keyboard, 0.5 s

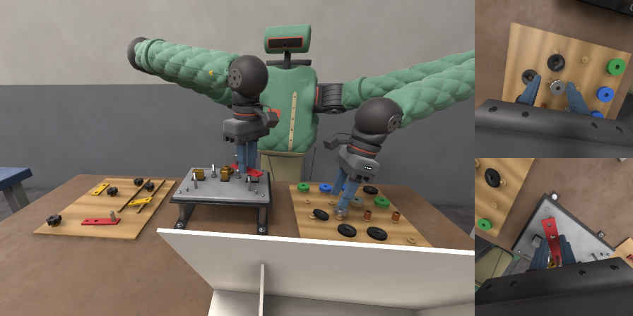R 21 233 511, 0 100 0, -72 0 -69, 21. L 255 312 491, -25 97 -1, 8 4 100, 49. Camera 376, 0 38 92, 100 1 0

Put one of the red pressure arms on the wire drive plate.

R> f12 x21
